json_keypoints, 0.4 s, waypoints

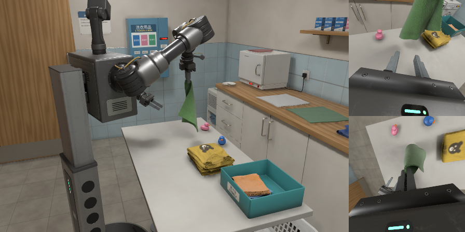R 547 -32 1192, 15 15 -98, -23 -96 -19, 3. L 464 150 1005, 51 -72 -47, -82 -57 0, 38. Base. Camera -433 -1229 1533, 56 76 -34, 80 -60 -2
{"right": {"points": [528.6, -50.2, 1309.1, 549.3, -20.8, 1194.0, 544.1, -42.6, 1189.8]}, "left": {"points": [403.2, 236.8, 1061.9, 439.9, 133.4, 1005.3, 487.8, 167.0, 1005.1]}, "base": [0.0, 0.0, 0.000]}

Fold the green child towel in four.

{"right": {"points": [528.5, -50.5, 1309.5, 548.8, -22.6, 1194.1, 544.3, -41.7, 1190.4]}, "left": {"points": [403.0, 236.8, 1061.9, 439.8, 133.4, 1005.3, 487.6, 167.0, 1005.1]}, "base": [0.0, 0.1, 0.000]}
